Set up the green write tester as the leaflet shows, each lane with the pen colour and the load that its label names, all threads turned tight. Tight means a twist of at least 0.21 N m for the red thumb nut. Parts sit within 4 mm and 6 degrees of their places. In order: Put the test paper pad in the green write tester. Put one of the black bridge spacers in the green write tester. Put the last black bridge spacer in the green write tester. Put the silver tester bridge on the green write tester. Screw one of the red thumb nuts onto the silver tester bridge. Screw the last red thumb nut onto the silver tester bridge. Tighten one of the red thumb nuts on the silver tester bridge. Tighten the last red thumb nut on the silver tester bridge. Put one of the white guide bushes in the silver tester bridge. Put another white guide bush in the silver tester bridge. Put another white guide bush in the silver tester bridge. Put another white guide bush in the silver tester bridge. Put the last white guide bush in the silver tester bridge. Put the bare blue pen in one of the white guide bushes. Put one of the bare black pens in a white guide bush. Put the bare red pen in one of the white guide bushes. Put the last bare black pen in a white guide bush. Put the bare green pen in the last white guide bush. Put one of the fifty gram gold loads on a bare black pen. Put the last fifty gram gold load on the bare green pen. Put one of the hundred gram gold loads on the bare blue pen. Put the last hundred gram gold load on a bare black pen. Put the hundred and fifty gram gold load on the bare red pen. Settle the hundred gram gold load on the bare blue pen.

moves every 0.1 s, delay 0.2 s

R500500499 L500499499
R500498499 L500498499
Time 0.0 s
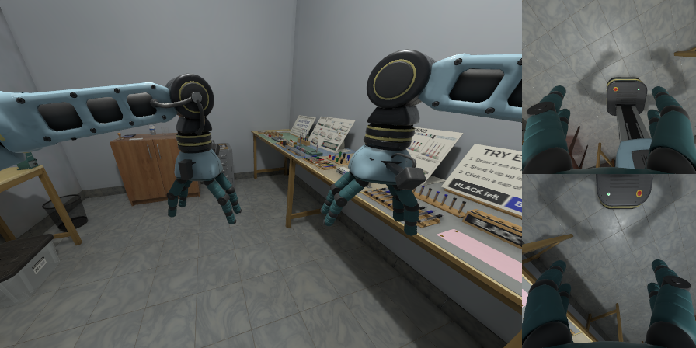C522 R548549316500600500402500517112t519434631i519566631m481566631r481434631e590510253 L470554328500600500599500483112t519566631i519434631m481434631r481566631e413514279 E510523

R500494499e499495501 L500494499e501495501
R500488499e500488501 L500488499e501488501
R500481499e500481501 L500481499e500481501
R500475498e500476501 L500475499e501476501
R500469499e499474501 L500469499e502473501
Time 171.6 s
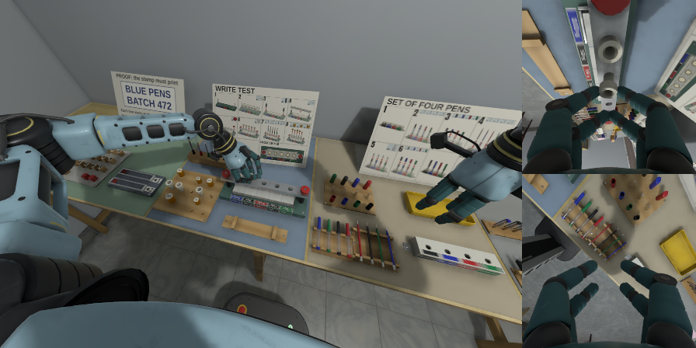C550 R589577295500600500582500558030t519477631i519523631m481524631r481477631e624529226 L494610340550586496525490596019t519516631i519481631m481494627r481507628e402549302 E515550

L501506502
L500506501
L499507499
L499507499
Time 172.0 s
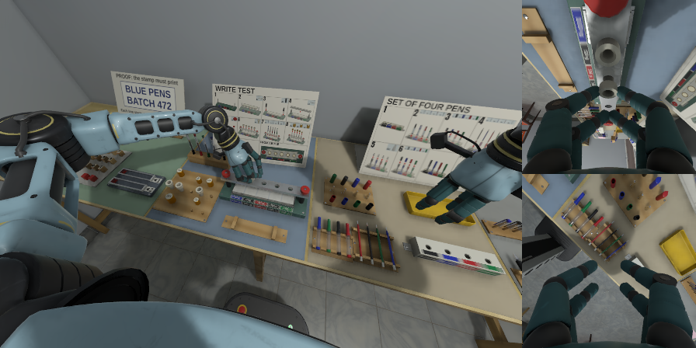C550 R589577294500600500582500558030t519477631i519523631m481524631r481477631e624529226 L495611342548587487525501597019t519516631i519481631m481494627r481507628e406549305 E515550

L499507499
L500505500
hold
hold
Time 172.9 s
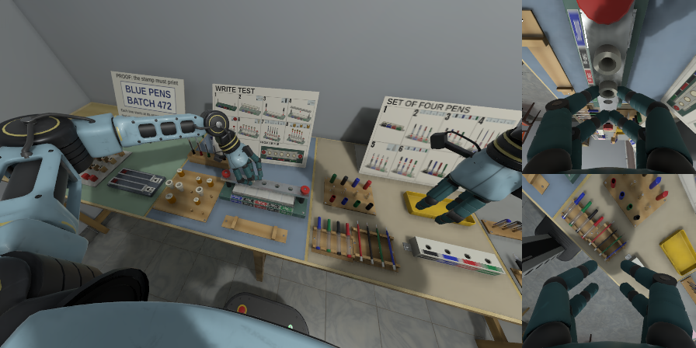C550 R589577295500600500582500558030t519477631i519523631m481524631r481477631e624529226 L495614342548587487525501597019t519517631i519481632m481494627r481507628e407551306 E515550

Lt500507500i500494500m500491501r500509501
Lt500511500i500489499m500484502r500515502
Lt500507500i500494499m500484503r500515503
Li500498499m500488502r500512502
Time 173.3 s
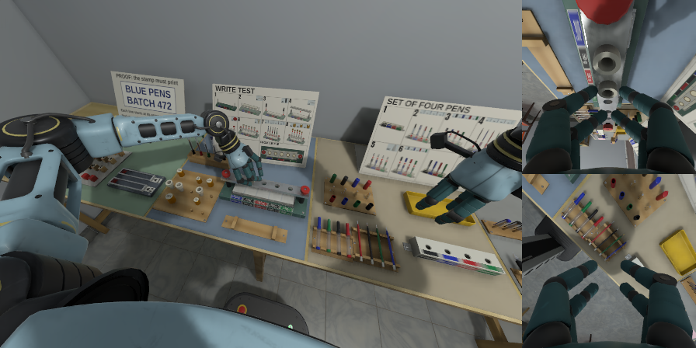C550 R589577294500600500582500558030t519477631i519523631m481524631r481477631e624529226 L495614342548587487525501597030t519522631i519476632m481489628r481513628e407551306 E515550

Lm500493502
Lm500496501r500504501
L499497499
L499490499
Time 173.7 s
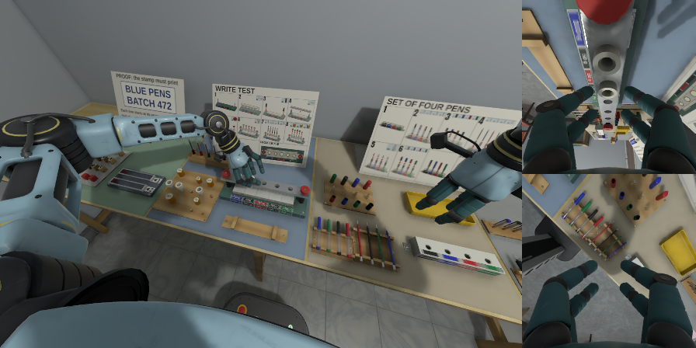C550 R589577294500600500582500558030t519477631i519523631m481524631r481477631e624529226 L495614342548587487525501597040t519528631i519472631m481475631r481526630e407551306 E515550

L495482499m500499500
L482476500
L467475501
L451482502
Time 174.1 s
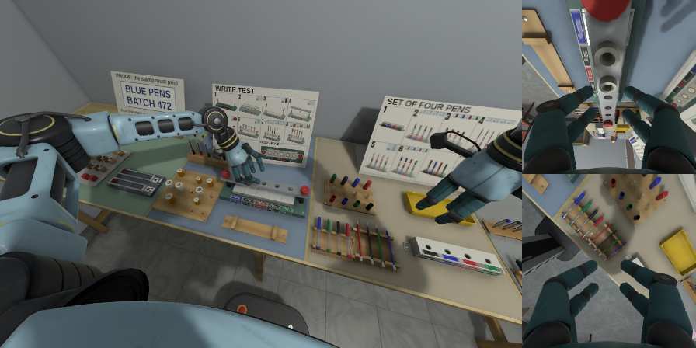C550 R589577294500600500582500558030t519477631i519523631m481524631r481477631e624529226 L494611342548587487525501597039t519528631i519472631m481473631r481527631e406550305 E515550

L440490503
L434497504
L432500504
L432501504500500501500
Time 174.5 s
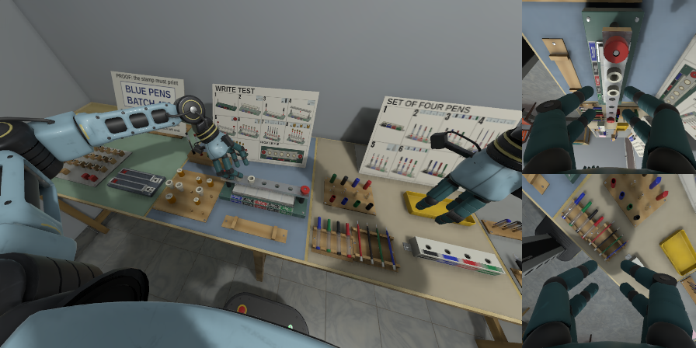C550 R589577294500600500582500558030t519477631i519523631m481524631r481477631e624529226 L478605343549586487524500597039t519528631i519472631m481473631r481527631e398549299 E515550

L432502503
L432502504
L432502504500500500500
L432502504
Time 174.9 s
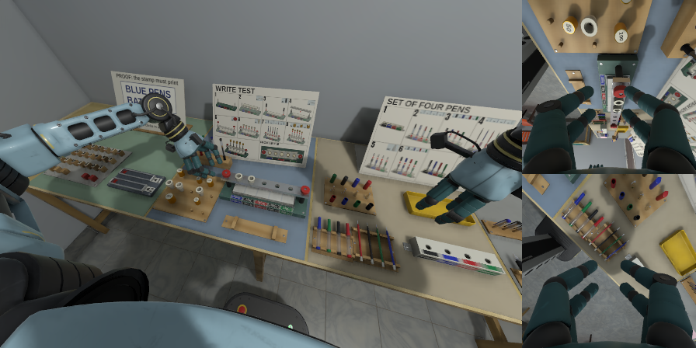C550 R589577295500600500582500558030t519477631i519523631m481524631r481477631e624529226 L456606344549587488524500597039t519528631i519472631m481473631r481527631e389551288 E515550

L432503503
L433507503
L437514503
L447526503
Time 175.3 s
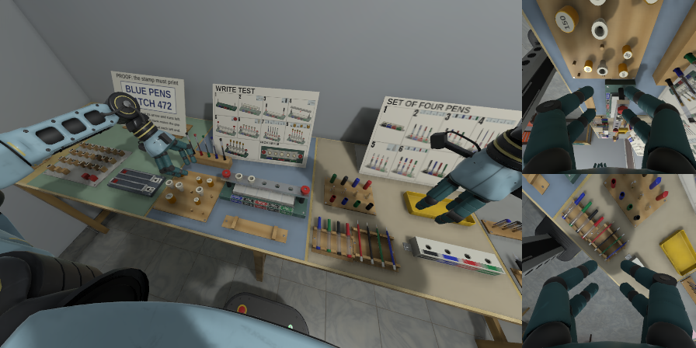C550 R589577295500600500582500558030t519477631i519523631m481524631r481477631e624529226 L434606346549586488524500597039t519528631i519472631m481473631r481527631e384552280 E515550

L461535502
L477535501
L489528500501500501500
L496517499
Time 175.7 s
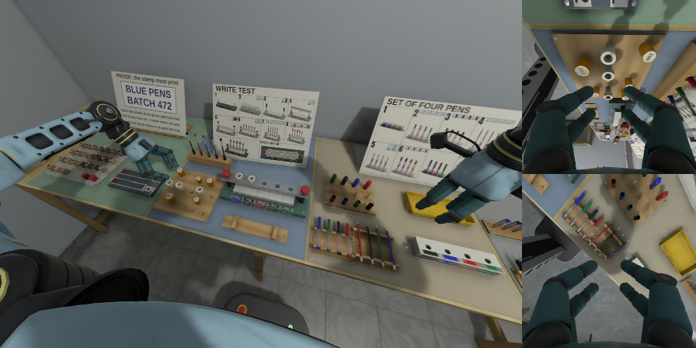C550 R590577295500600500582500558030t519477631i519523631m481524631r481477631e624529226 L418615347549586487524500597039t519528631i519472631m481473631r481527631e383553278 E515550

hold
hold
hold
hold
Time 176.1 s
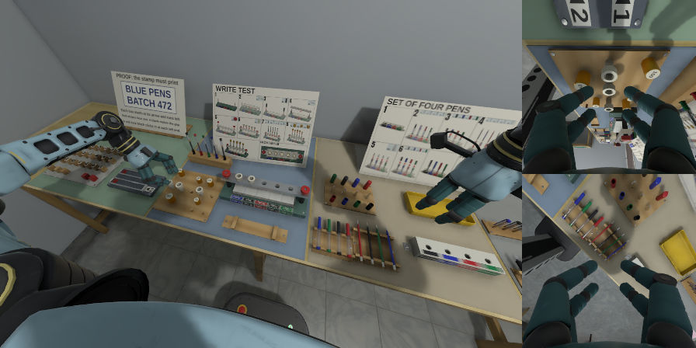C550 R589577295500600500582500558030t519477631i519523631m481524631r481477631e624529226 L416621347549586488524500597039t519528631i519472631m481473631r481527631e384554279 E515550

L501507499
L501514499500501500500
L501520499
L501520500
L501514499500500501500
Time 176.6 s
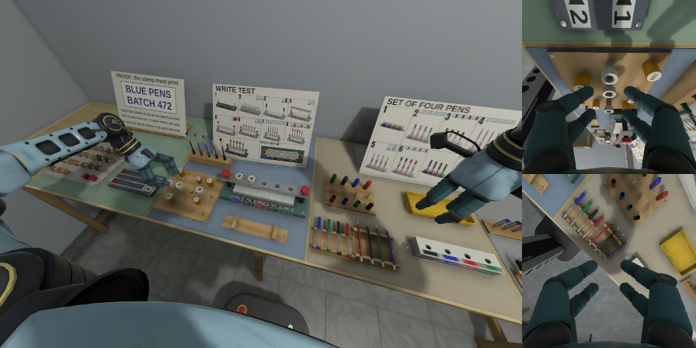C550 R589577295500600500582500558030t519477631i519523631m481524631r481477631e624529227 L416623347549586488524500597039t519528631i519472631m481473631r481527631e384554280 E515550

hold
L500502499
hold
hold
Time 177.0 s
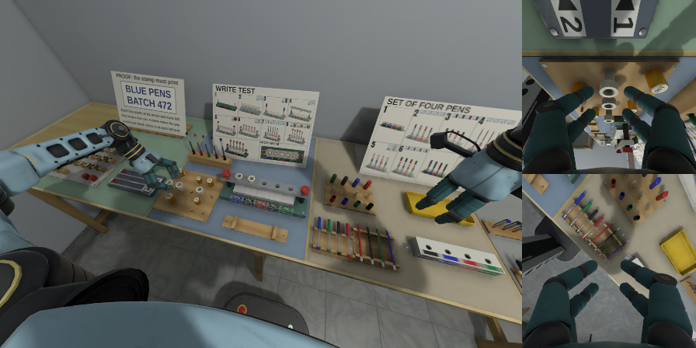C550 R589577295500600500582500558030t519477631i519523631m481524631r481477631e624529226 L416628347548587487525500597039t519528631i519472631m481473631r481527631e385555281 E515550

hold
Lt500488500i500511500m500512500r500488500
hold
Lt500488500i500512500m500512500r500487500
Li500510500m500506500r500494500
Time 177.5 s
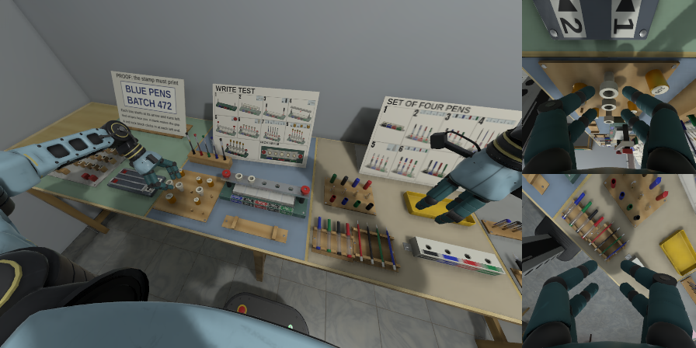C550 R589577295500600500582500557030t519477631i519523631m481524631r481477631e624529226 L416628347548587488525500597029t519522631i519476631m481478631r481523631e385555281 E515550

Lt500500499i500499500m500505500r500495500
Lt500495498i500507497m500505498r500495498
Lt500490496i500513494m500510495r500490495
Lt500487495i500519492m500513493r500486493
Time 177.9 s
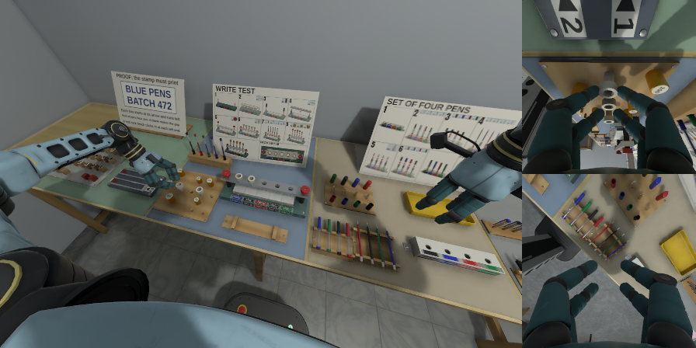C550 R589577295500600500582500558030t519477631i519523631m481524631r481477631e624529227 L416628347548587488525500597022t519518632i519479632m481487631r481513631e385555281 E515550

L501495499r500489495
L501487499m500507497
L501477499
L501468499
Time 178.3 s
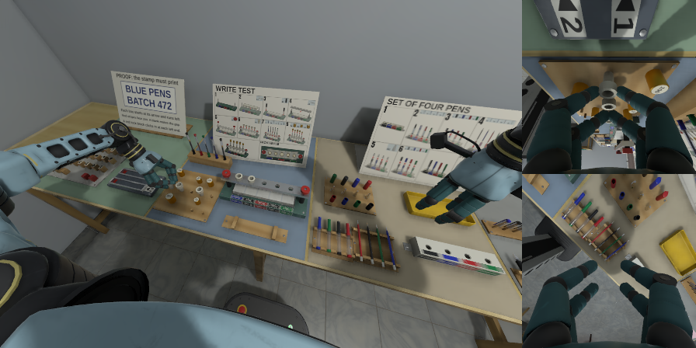C550 R589577295500600500582500558030t519477631i519523631m481524631r481477631e624529226 L416628347548587488525500597019t519516631i519481631m481494627r481506628e385555281 E515550

L505459498501500499500
L513452496502500499500
L526451495
L541458493503500499500
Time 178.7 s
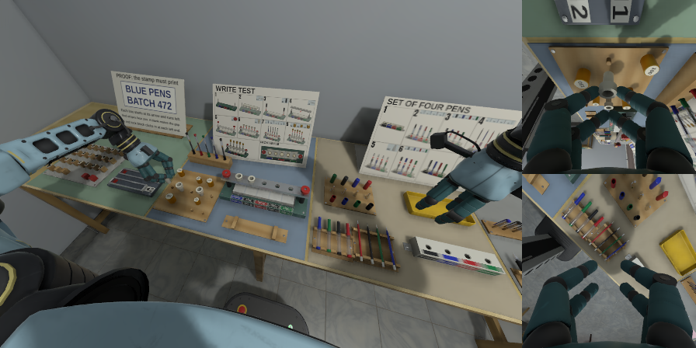C550 R589577295500600500582500558030t519477631i519523631m481524631r481477631e624529226 L417617347548587488525499597019t519516631i519481631m481494628r481506628e384554279 E515550

L553470492503500499500
L561481491503500499500
L565488490504501498500
L566492489504501498500
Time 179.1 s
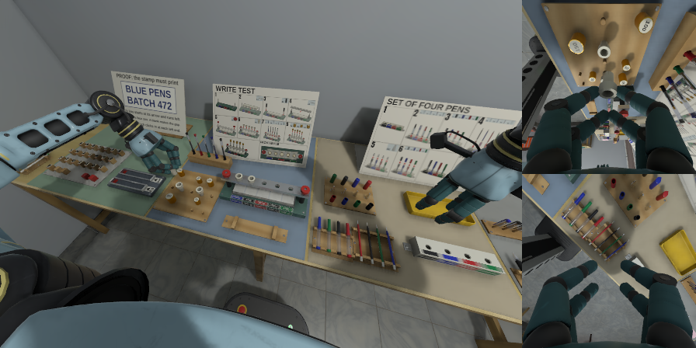C550 R589577295500600500582500558030t519477631i519523631m481524631r481477631e624529227 L430604345548587492524496597019t519516631i519481631m481494628r481506628e382552276 E515550

L566494489504500498500
L566495489504500498500
Re500500500 L566495489504500498500e513497522
L567495490505500498500e515496525
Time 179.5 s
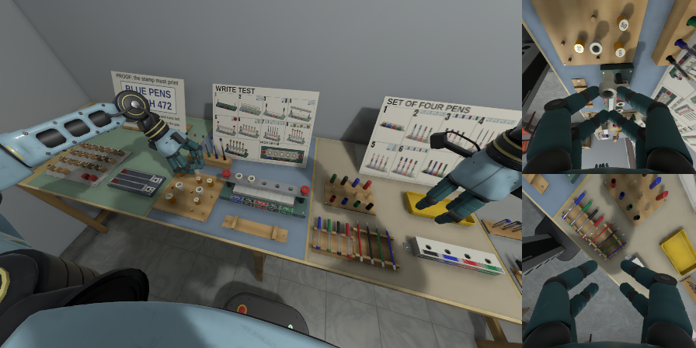C550 R589577295500600500582500558030t519477631i519523631m481524631r481477631e624529227 L452602343549587495525491596019t519516631i519481631m481494628r481506628e384552279 E515550

L567495490505500498500e519495528
L566495490505500498500
L566495489504500498500
L566496489504500498500
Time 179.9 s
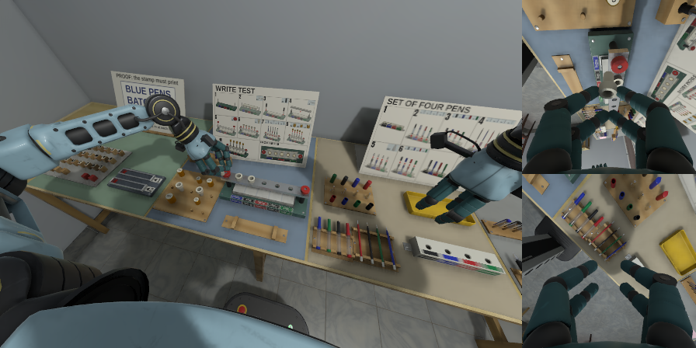C550 R589577295500600500582500558030t519477631i519523631m481524631r481477631e624529227 L473600340550587500525486596019t519516631i519481631m481494628r481506628e388551287 E515550

L564500490503500498500
L561507491503500498500
L549514492
L531519494502500498500
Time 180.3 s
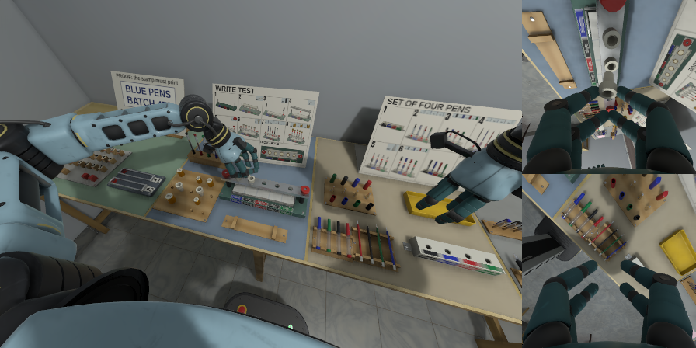C550 R589577295500600500582500558030t519477631i519523631m481524631r481477631e624529226 L495599337551586503525482595019t519516631i519481631m481494628r481506628e397550298 E515550

L515517497e510504508
L504511498e504502503
L500505499e501500501
Le501500501
